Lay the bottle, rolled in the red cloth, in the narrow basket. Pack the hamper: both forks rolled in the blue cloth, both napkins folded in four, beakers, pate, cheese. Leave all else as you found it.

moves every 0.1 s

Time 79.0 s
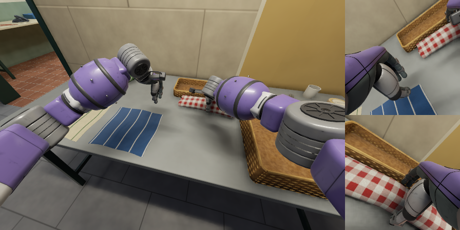C543 R546606385509598518542480589079t515500624i521594626m504594625r487594622e558546285 L481585366500600500475500403022t515472624i521435626m504435625r488434622e418561299 E514543

R501512500
R500511500
R500507500
hold
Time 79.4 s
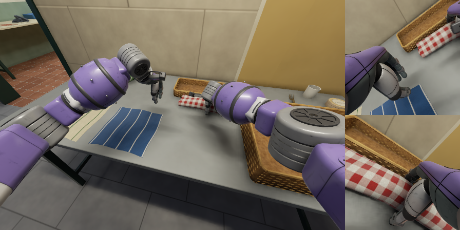C543 R546611385509598518542480589079t515500624i521594625m504594625r487594622e556549285 L481585366500600500475500403022t515472624i521435626m504435625r488434622e418561299 E514543

hold
Rt500503500i500498500m500497500r500498500
Rt500508500i500492500m500491500r500492500
Rt500512500i500488500m500488500r500488500
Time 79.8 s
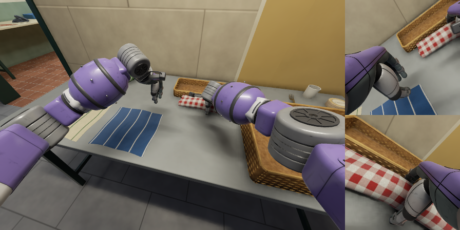C543 R546611385509598518542480589076t515502624i521593625m504593625r487593622e556549285 L481585366500600500475500403022t515472624i521435626m504435625r488434622e418561299 E514543

Rt500511500i500488500m500488500r500488500
R500500500t500505500i500493500m500493500r500494500
Rt501512499i500493500r500496500
Rt502530494i500484498m500492498r500496500
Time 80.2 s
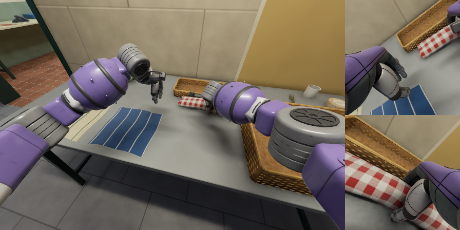C543 R547611385509598518542480589058t515510625i521584626m504583625r487582622e556549285 L481585366500600500475500403022t515472624i521435626m504435625r488434622e418561299 E514543

Rt504546486i499474495m500487497
Rt504546486i499473495m500485497r500495500
Rt504546485i499472495m500484497r500494500
Rt504547484i500471494m500483496r501493499
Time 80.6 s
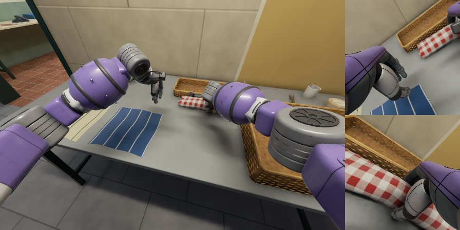C543 R546612385509598518542480589055t516512625i520583625m504583625r487582622e556549285 L481585366500600500475500403022t515472624i521435626m504435625r488434622e418561299 E514543

Rt503546485m500483497
Rt502542487i500474495m500484497r501494499
Rt501538490i500477496m500486497r500495499
Rt500532493i500480498m501488498r500496499
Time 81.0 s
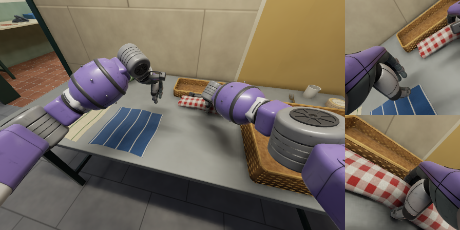C543 R546612385509598518542480589055t518512625i520582625m503581625r488581622e556549285 L481585366500600500475500403022t515472624i521435626m504435625r488434622e418561299 E514543

Rt499528494i500483498m501489498r500497500
Rt499525496i500484499m501490499
Rt499524497i500485499
Rt499528495i500483498m500489498 L500500500
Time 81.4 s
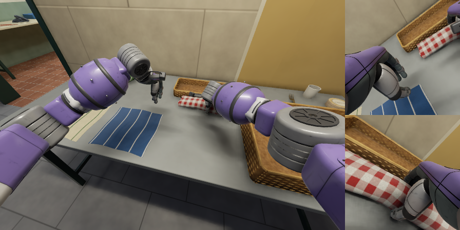C543 R547611385509598518542480589056t517511625i520582626m504581626r487581622e556549285 L481585366500600500475500403022t515472624i521435626m504435625r488434622e418561299 E514543

Rt500535492i500480497m500488498r500496499
Rt501542489i500476496m500486497r500495499
Rt502549484i500472494m500483496r500494499
R500499500t502551483i500471493
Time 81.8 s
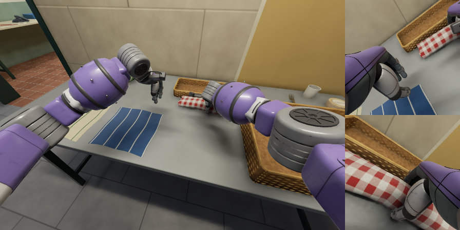C543 R546611385509598518542480589055t517511625i520582626m504581626r487581622e556549285 L481585366500600500475500403022t515472624i521435626m504435625r488434622e418561299 E514543

R500498500i500470493r501493499
R500495500t502551482
R500492500m501483496
R500489500t503552482m501482496
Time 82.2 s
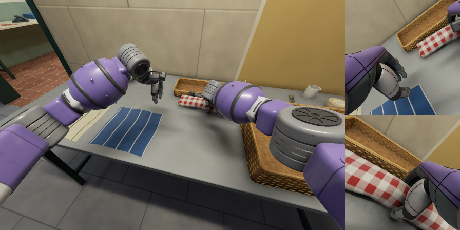C543 R547610385509598518542480589055t518511625i521581625m504580626r488581621e557548285 L481585366500600500475500403022t515472624i521435626m504435625r488434622e418561299 E514543

R499488500i500470493
R499485500t502552481e505489501
R500482500t502553481i499470493m500482495e506487501
R500479499500498499500e510487500
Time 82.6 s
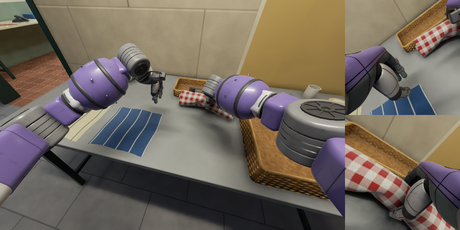C543 R546605385509598518542480589055t519511625i521581625m504580626r488580621e559545285 L481585366500600500475500403022t515472624i521435626m504435625r488434622e418561299 E514543

R500477499500496500500e513486499
R500474499500495500500i500469493e514485499
R500472499500495500500e513484498
R499472498500495500500e512485498
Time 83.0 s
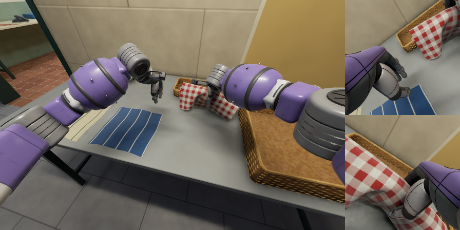C543 R546595384508598518536480591054t520511625i520580625m504580626r488579621e565539285 L481585366500600500475500403022t515472624i521435626m504435625r488434622e418561299 E514543

R500471498500495500500m501482495r500494499e511485499
R500472498500495500500e510486499
R500471499500495500500e509485497
R499471499500495500500r501494500e508485496
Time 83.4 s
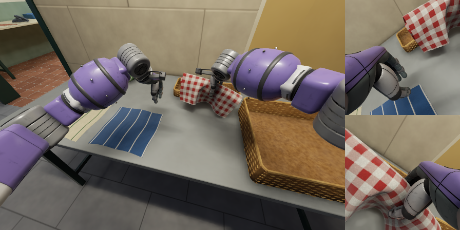C543 R546583384506598519529480594054t521511625i520580626m504580626r487578621e569532284 L481585366500600500475500403022t515472624i521435626m504435625r488434622e418561299 E514543

R499474499500495500500e506487498
R499483499r500494500e503491499
Rr500494499
hold
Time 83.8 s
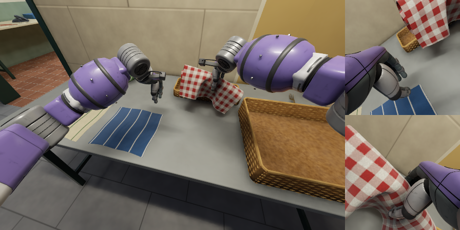C543 R546576384505598519525480595054t521511625i520580626m504580626r487577622e571529283 L481585366500600500475500403022t515472624i521435626m504435625r488434622e418561299 E514543

Rr501493499
hold
hold
hold
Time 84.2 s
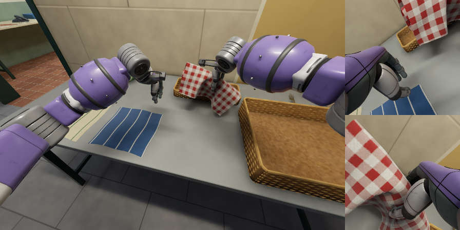C543 R546577384505598519525480595054t521511625i520580626m504579626r488576621e571529283 L481585366500600500475500403022t515472624i521435626m504435625r488434622e418561299 E514543

Rr500494499
hold
hold
hold
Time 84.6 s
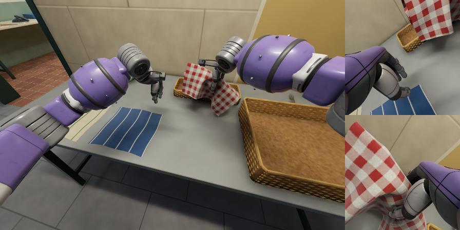C543 R546577384505598519525480595054t521511625i520580626m504579626r487575621e571529283 L481585366500600500475500403022t515472624i521435626m504435625r488434622e418561299 E514543

Rr501494499
hold
hold
Rr500494499
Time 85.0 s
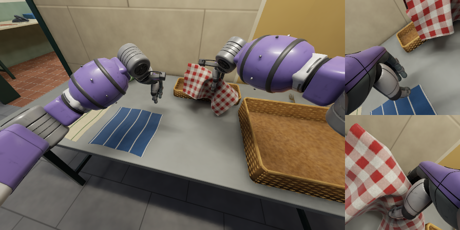C543 R546577384505598519525480595054t521511625i520580626m504579626r488575621e571529283 L481585366500600500475500403022t515472624i521435626m504435625r488434622e418561299 E514543

hold
hold
hold
hold
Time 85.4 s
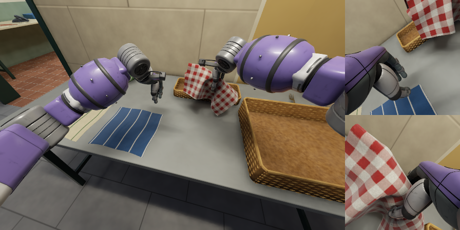C543 R546577384505598519525480595054t521511625i520580626m504579626r487575622e571529283 L481585366500600500475500403022t515472624i521435626m504435625r488434622e418561299 E514543

hold
hold
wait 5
R496501496498501495500 L487497501
R492504493495502490500 L474495503
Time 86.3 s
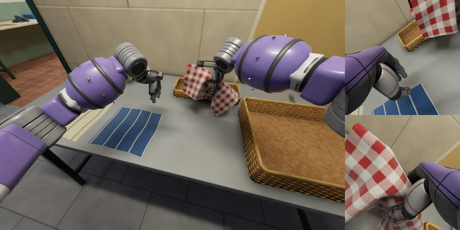C543 R545578383510598517525481595054t521511625i520580626m504579626r487574622e570529283 L478584367500600500475500403022t515472624i521435626m504435625r488434622e416561299 E514543

R488505492494502487500 L468494504
R488505492495502487500r501494499 L469494503
R490507491495502488500 L471494503
R490508490494502487500 L473494503
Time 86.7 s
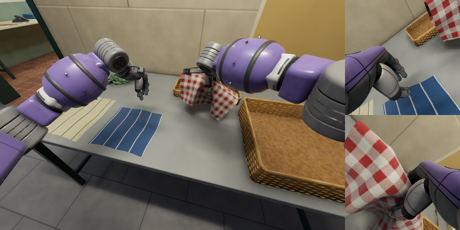C543 R541581379528596509524484596054t522511625i520580626m504579626r488574622e561529286 L465582369500600500475500403022t515472624i521435626m504435625r488434622e408558295 E514543

R490510490495502489500 L478495502
R490512489497502491500r500494499 L482497501
R491514487498501491500 L485497500
R491514487498501491500 L487497500e491494496
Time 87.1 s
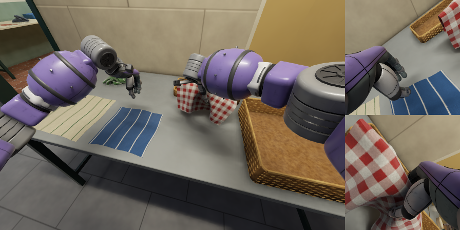C543 R538587374541591504524485596054t522511625i520580626m504579626r487574622e555531287 L457581369500600500475500403022t515472624i521435626m504435625r488434622e404557292 E514543

R491514487498501492500r500493499 L488496499
R491515487498501492500 L488496499
R492514487498501491500e490516501 L489497500
R492513488497502492500r501493498e490520499 L491498500
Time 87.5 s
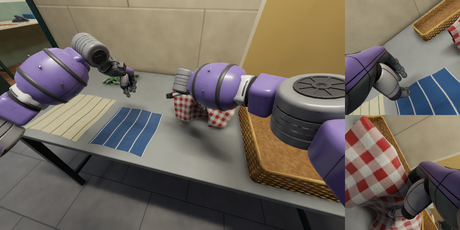C543 R535593368552585501524485596054t523511625i519580626m504579626r487573622e551535288 L453579369500600500475500403022t515472624i521435626m504435625r488434622e401555291 E514543

R493512488498501495500e495518499 L494499500
R494510489i501470492e502514498 L496499500
R496509490500500499500e504512498
R496508490e504510498
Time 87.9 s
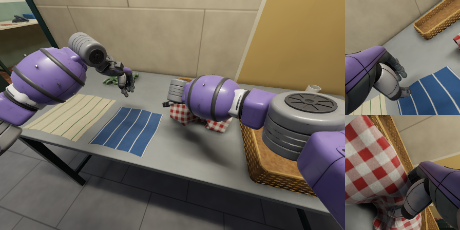C543 R533599364555584499524485596054t523511625i520580625m504579626r488573622e551542287 L451579369500600500475500403022t515472624i521435626m504435625r488434622e400554290 E514543

R496507490499501498500m500482495e502509497
R496507490
R496508490
R497507490500500499500
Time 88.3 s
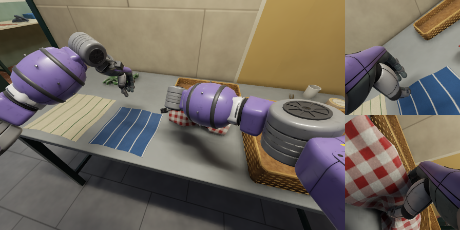C543 R531602360556583498525485596054t523511625i521579625m504579626r488572621e552546286 L451579369500600500475500403022t515472624i521435626m504435625r488434622e400554290 E514543

R496508490
R496507492
R497507494
R499506496
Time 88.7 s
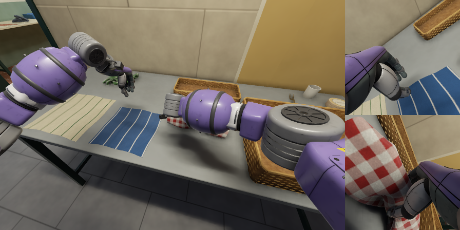C543 R530606356556583499524485596053t523511625i521579625m504579626r488572621e553548286 L451579369500600500475500403022t515472624i521435626m504435625r488434622e400554290 E514543

R499506497
R499506498
R499506499r500494499e499510497
R499506499e499512497
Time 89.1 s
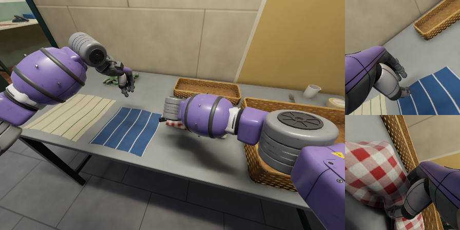C543 R530608356557582499524485596054t523510625i521579625m504578625r487573621e552551285 L451579369500600500475500403022t515472624i521435626m504435625r488434622e400554290 E514543

hold
R500501499500500500500r501494499
hold
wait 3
R500501500
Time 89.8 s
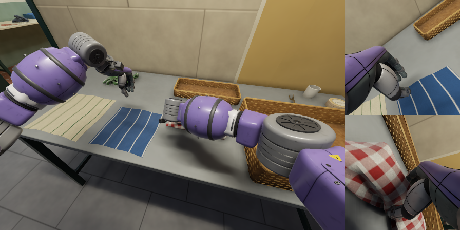C543 R530609356557582498524485596054t523510625i521579625m504578625r487573621e552553285 L451579369500600500475500403022t515472624i521435626m504435625r488434622e400554290 E514543

R499502500e500507498
R499503500e500509497
R500504500e500508498
Rr501494499e500505498
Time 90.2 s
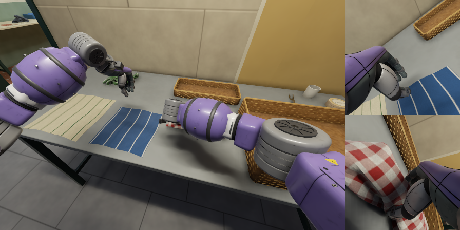C543 R530610356557582498524485596054t523510625i521579625m504578625r487574621e552555284 L451579369500600500475500403022t515472624i521435626m504435625r488434622e400554290 E514543

R500503500r501494499
Rr501494499
hold
Rr501494499
